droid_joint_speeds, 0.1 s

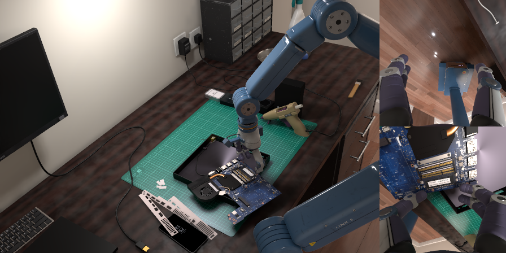R joints 130 11 89 -7 -43 72, 571 -284 60, -5 5 -100, 25 -97 -6, 59, tips 0 -38 137, 12 38 138, -12 37 138. L joints 126 0 66 0 -59 90, 659 225 130, 0 0 -100, 0 -100 0, 126, tips 0 75 145, 12 -74 147, -12 -74 147. Torso joints 631. Camera 810 625 958, -5 -79 -61, -98 14 -10

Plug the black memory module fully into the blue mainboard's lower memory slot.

[-0.05, 0.06, 0.00, 0.15, 0.04, -0.12, 0.53, 0.000, 0.000, 0.000, 0.000, 0.000, 0.000, 0.000, 0.000, 0.000, 0.00, -0.01, 0.00, 0.00, 0.00, 0.01, 0.00, 0.000, 0.000, 0.000, 0.000, 0.000, 0.000, 0.000, 0.000, 0.000, 0.000]
